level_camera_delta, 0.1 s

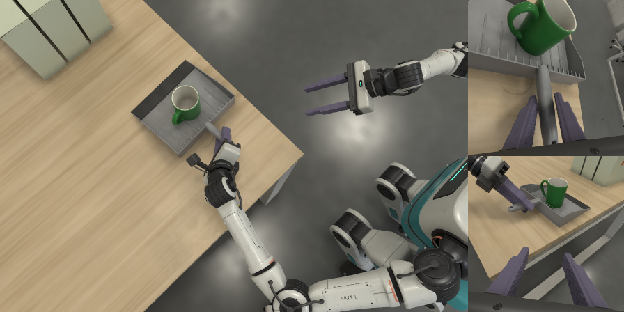R 207 1028 427, -81 59 0, 0 0 100, 59. L -36 1109 349, 0 66 75, 47 -66 59, 30. Camera 1148, 0 97 25, 100 0 0

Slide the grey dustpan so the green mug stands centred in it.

R500500500 L486501487500518501490
